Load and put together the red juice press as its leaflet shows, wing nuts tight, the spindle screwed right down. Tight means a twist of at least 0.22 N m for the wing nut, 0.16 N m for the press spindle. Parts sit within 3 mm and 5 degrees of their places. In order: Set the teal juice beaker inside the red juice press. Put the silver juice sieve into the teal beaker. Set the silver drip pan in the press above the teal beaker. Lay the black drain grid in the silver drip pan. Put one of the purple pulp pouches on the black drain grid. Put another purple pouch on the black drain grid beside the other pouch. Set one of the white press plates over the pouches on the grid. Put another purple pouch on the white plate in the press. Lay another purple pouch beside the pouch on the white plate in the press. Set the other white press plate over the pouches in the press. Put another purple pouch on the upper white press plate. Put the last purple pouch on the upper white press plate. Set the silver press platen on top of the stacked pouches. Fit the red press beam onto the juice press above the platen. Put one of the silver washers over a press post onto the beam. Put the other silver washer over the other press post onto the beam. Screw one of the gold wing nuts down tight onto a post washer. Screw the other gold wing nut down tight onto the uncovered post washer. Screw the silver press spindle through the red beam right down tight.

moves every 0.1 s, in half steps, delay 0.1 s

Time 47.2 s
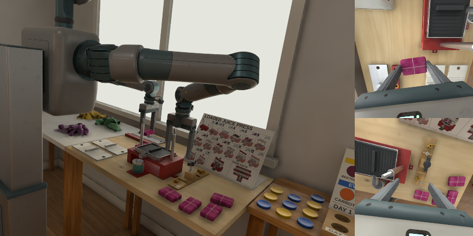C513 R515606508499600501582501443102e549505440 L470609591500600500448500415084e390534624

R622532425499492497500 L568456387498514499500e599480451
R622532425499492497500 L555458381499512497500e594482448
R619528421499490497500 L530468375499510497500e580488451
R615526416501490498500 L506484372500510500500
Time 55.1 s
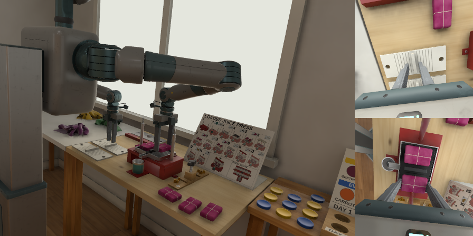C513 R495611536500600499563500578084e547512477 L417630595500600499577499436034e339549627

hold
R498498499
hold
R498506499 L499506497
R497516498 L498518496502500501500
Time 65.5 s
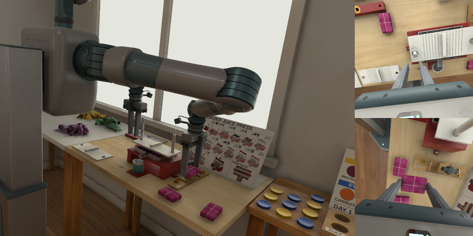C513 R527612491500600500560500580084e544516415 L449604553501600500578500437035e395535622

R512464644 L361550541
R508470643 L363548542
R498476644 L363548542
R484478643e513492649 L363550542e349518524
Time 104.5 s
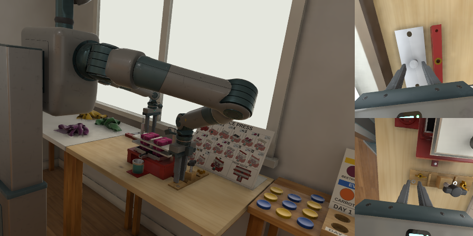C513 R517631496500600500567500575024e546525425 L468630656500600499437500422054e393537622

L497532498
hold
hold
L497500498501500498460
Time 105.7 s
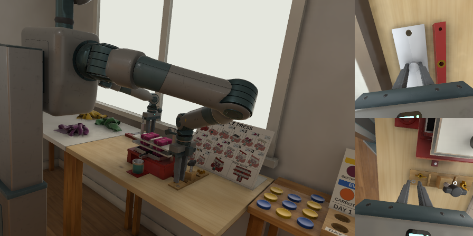C513 R517631496500600500567500575024e546525425 L468636656500600500437500423034e395541620

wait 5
R490490489 L496480500
R481482474 L495460497
R463480453 L498446487500500500500
R450486441 L506436471e492462514
R449502442 L513424442
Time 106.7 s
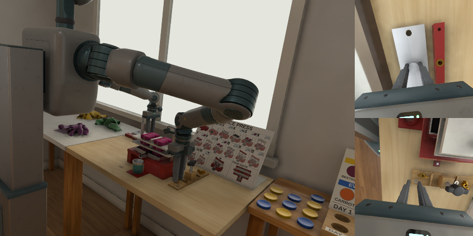C513 R515629493500600500567500575024e545525422 L467633656500600499438500422034e393539622

R460514454 L518416417
R475514473 L524412400
R487508487 L525412391
L525410388e508452505
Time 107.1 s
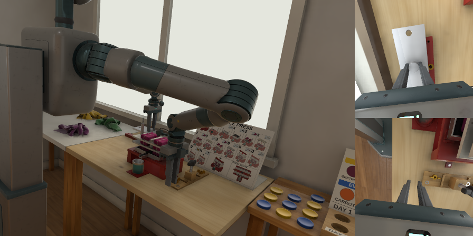C513 R508630484500600500567500575024e543526417 L471619642500600500437500422034e389530625

L524408385e513454501
L523408383e523452498
L523410380e528456494
L524412378e532458489
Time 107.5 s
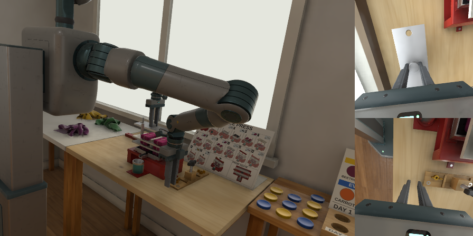C513 R507631484500600500567500575024e543526417 L475607626500600500437500422034e390524626

L524414378e539460487
Re503500507 L521418374e543458480
L519422375e545458481
L518424372e552458476
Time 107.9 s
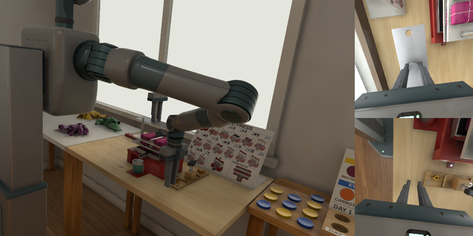C513 R507631484500600500567500575024e543526417 L479594606500600500437500422034e396517624

L516428371e553462472
L519426371e559462466
L518428372e565462460
L518430372e568464455
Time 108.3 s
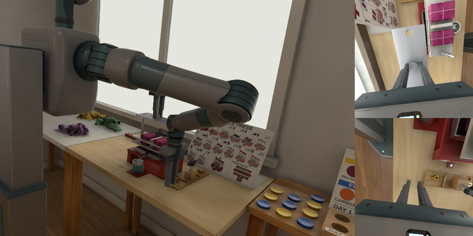C513 R507631484500600500567500575024e543526417 L482583585500600500437500422034e404510620

L516436369e567466452
L509448364e568468448
L504460364e567474445
L501470373e561480446
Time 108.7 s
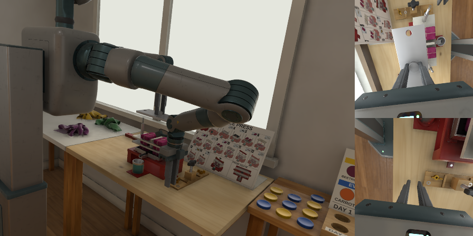C513 R508631484500600500567500575024e544526417 L485574564500600500437500422034e415504612

L499482388e554488451
L497498425
L496512457
L496514483
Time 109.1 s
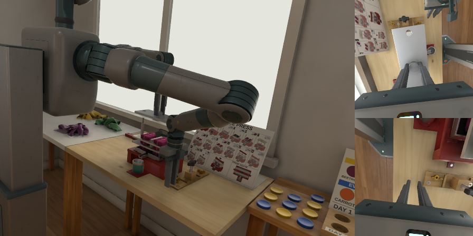C513 R507631484500600500567500575024e544526417 L486571545500600500437500422034e424501604

hold
R496498500
hold
hold
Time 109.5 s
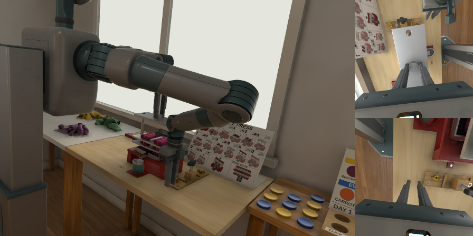C513 R507631484500600500567500575024e544526417 L486574543500600500437500422034e425503603

hold
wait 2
R497498498
hold
hold
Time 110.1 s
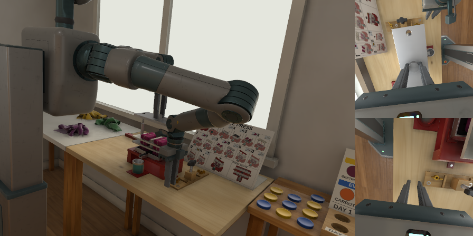C513 R507631484500600500567500575024e544526417 L486574543500600500437500422034e425503603

L496506500
L496520500
R497498501 L494536501
L494544501
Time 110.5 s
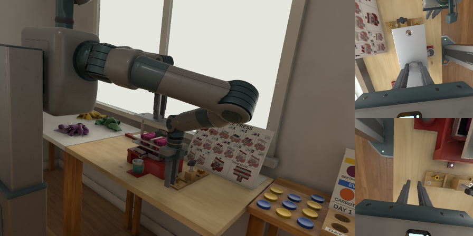C513 R507631484500600500567500575024e543526417 L486575543500600500437500422034e425504603

L496544500
L497536498
L497520498
hold
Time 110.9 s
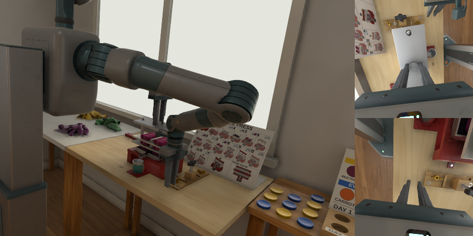C513 R507631484500600500567500575024e544526417 L486583543500600499437500422034e425509603

hold
L496494500
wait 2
L496514500
L496536500
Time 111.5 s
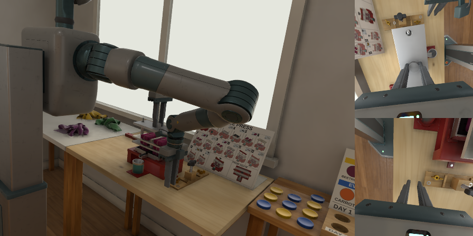C513 R507631484500600500567500575024e544526417 L486585543500600500437500422034e425511603

L496550500
L497554501502500501514
L497536501
hold
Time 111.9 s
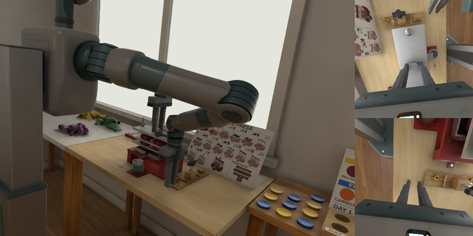C513 R507631484500600500567500575024e544526417 L486592543500600500437500422048e425515603

hold
hold
L496500500
hold
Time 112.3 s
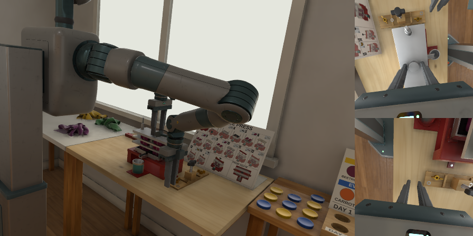C513 R507631484500600500567500575024e544526417 L486595543500600500437500422048e426517603

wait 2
R505486508 L498476499e499484502
R515474521e502494504 L497456501e499470502
R533466542e509484520 L493448512e490464508
R545468556 L487456529
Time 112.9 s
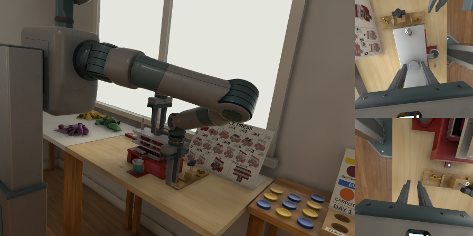C513 R509629486500600500567500575024e544525417 L486591544500600500437500422048e426515603

R546482559 L476464565
R533500549 L467472599
R517520529 L456484624
R508530514 L453496633
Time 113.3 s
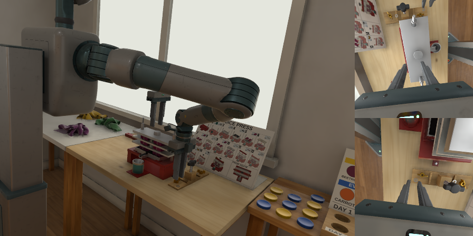C513 R516627494500600500567500575024e546524423 L482586555500600500437500422048e420511608

R501526503 L449514635e406508564
L450530634e409516556
L449544631e410522550
L449556631e412534544
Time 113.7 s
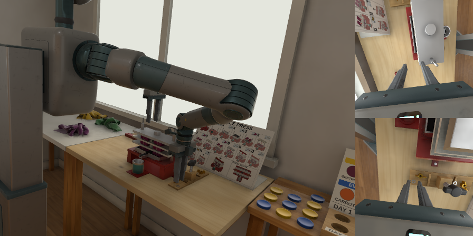C513 R517631495500600500567500575024e546525425 L475588577500600500437500422048e404511620

L449560628e412534540
L447562627e422534531
L447562627e425532526
L447560627e427530523
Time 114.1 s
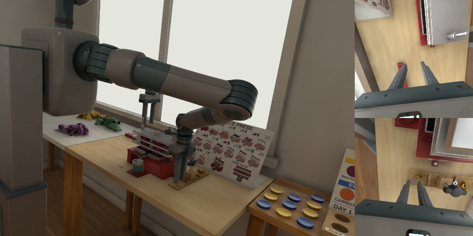C513 R517631496500600500567500575024e546526425 L467599598500600500437499422048e390516627

L450560627501500498500
L448564625
L452568623
L451574618
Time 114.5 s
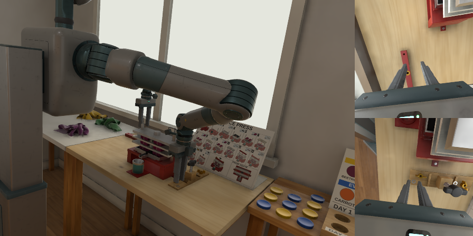C513 R517631495500600500567500575024e546526425 L458610622500600499437500422048e376523631

L458582606
L463584590e486544496
L476580558e500540493
L487570529
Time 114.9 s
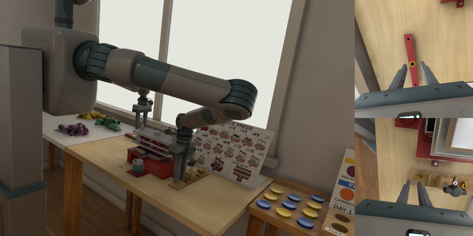C513 R517631496500600500567500575024e546526425 L453623636500600499437499422048e372529631

L493548507
hold
hold
hold
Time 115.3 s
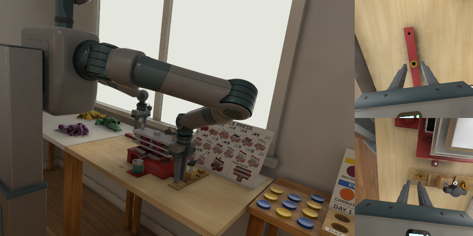C513 R517631495500600500567500575024e546525425 L452630639500600500437500422048e372533630

L497498501
hold
L497506501
L498520499500502500500
L499532497
L498540499
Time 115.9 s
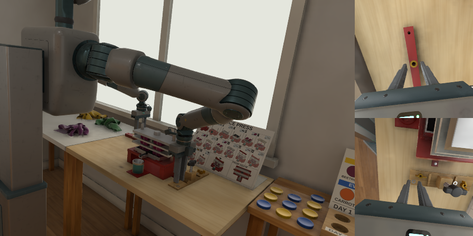C513 R517631495500600500567500575024e546525425 L452632639500600500437500423048e372534629

L498534499500500500500
L498522499
L498508499
hold
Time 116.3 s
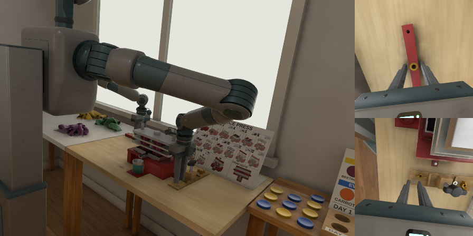C513 R517631496500600500567500575024e546525425 L452638639500600500436500423048e374538628

L498498499500500500460
L498498499500500500460
L498498499500500500467
hold
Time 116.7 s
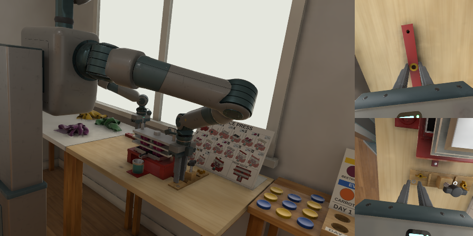C513 R517631496500600500567500575024e546525425 L452638639500600500436500423032e374538628

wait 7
L501498498
hold
hold
L498498499
hold
hold
R489488488 L498480499
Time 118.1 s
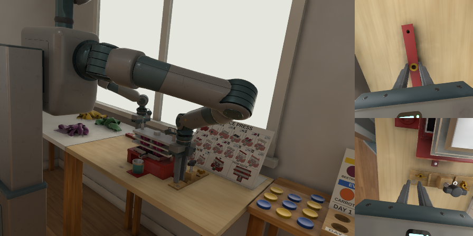C513 R517631496500600500567500575024e546525425 L453638639500600500436500423032e374538628

R478480475 L498460496
R465480455 L502446489
R453488440 L505440473
R451504442 L516432448e508466505
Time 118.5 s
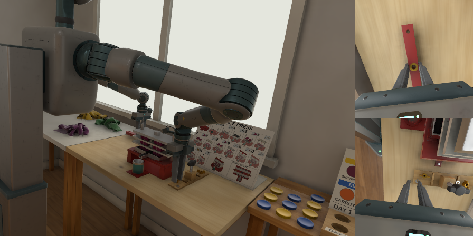C513 R513629491500600500567500575024e545525422 L453633638500600500436500423032e373536629

R460516454 L525420426e518458504
R475516473 L533410410e529454502
L536408400e536454499
L538408397e543452496
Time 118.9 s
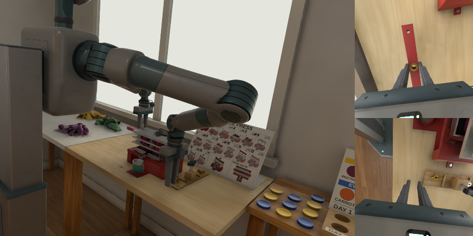C513 R508631484500600500567500575024e543526417 L457620626500600500437500423032e375530630

L538408394
L539408392
L540408390
L541412392
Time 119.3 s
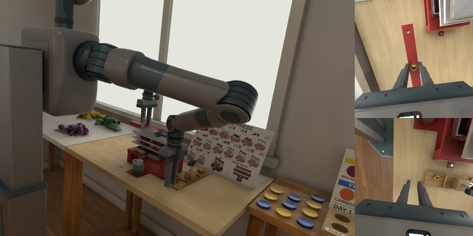C513 R507631484500600500567500575024e543526416 L465604606500600500437500423032e384520628

L543418388
L545422386e575458471
Re504494509 L544424384
L539422383
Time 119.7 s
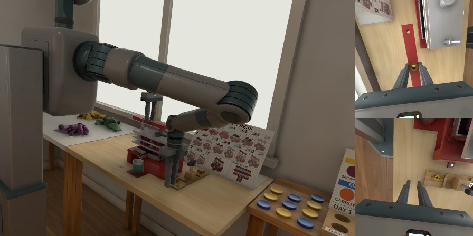C513 R507631484500600500567500575024e543526416 L472593590500600500437500423032e393515625

L536422381
L534426380
L534432377
L534444373
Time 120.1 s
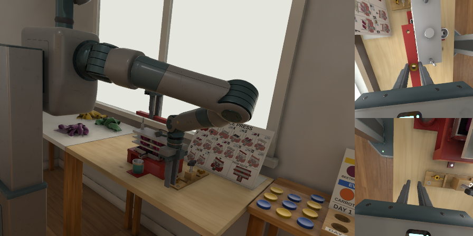C513 R507631484500600500567500575024e543526417 L478581571499600500437500423032e406508618

L535454371
L533466379
L528478395e568486439
L516498428e544496459
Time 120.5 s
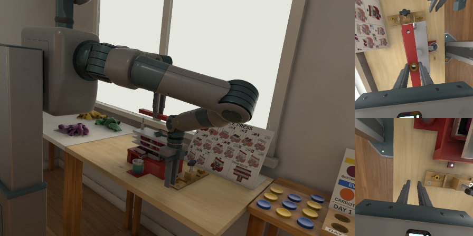C513 R507631484500600500567500575024e544526417 L484574550499600500436500423032e420503608

L508512460
L501514487
L498508496
hold
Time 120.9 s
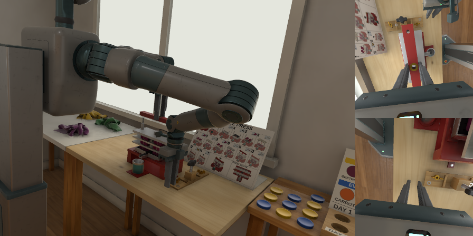C513 R507631484500600500567500575024e544526417 L486576544499600500436500423032e425503603

hold
hold
hold
hold
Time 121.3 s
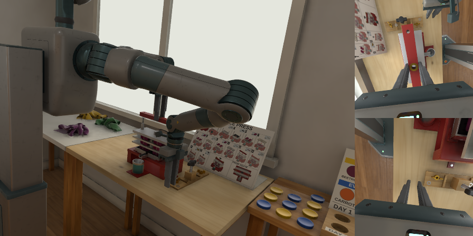C513 R507631484500600500567500575024e544526417 L486576543500600500436500423032e426504603

hold
L494496501
hold
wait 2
L493502500
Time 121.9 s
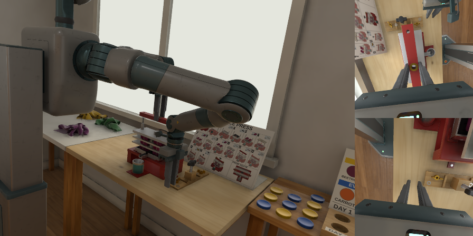C513 R507631484500600500567500575024e544526417 L486576543500600500436500423032e425504603

L490508501
L492512502
L494510501
hold
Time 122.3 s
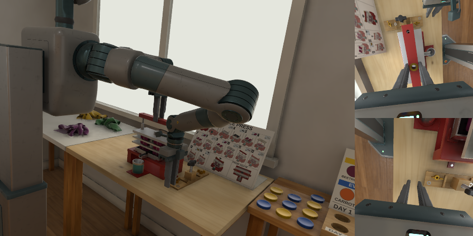C513 R507631484500600500567500575024e544526417 L485578544499600500436500423032e425505603

L497500498
hold
hold
hold
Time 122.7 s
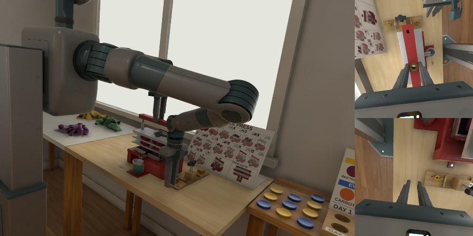C513 R507631484500600500567500575024e544526417 L485579544499600500436500423032e425506603

L497510501
L497524501
L496536500
L496536500498500499512
L496526500
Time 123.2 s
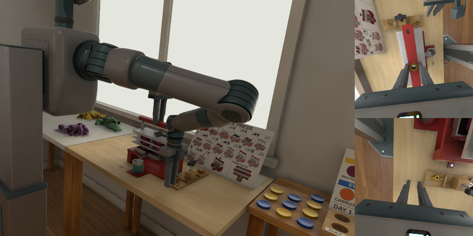C513 R507631484500600500567500575024e544526417 L486583544500600500436500423032e425508603

hold
hold
hold
hold
